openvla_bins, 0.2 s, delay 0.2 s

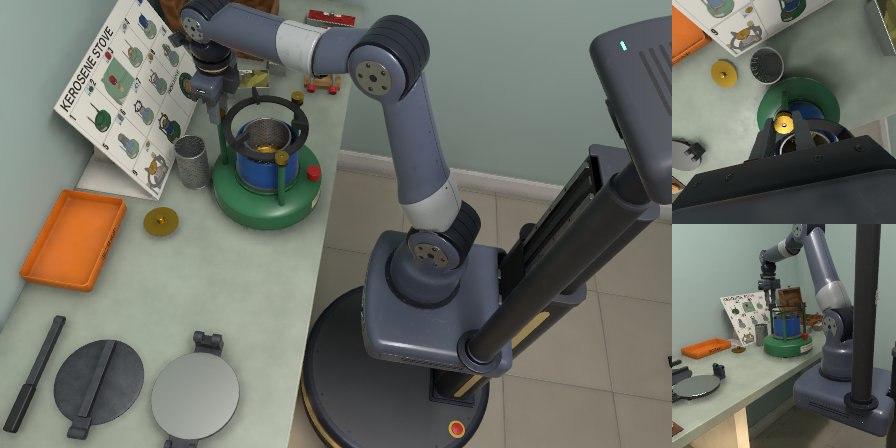R -238 -227 1076, -10 54 84, 28 -79 54, 26. Base. Camera 1035, 9 -54 -84

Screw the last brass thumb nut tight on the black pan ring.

128 128 128 134 98 82 94 128 128 128
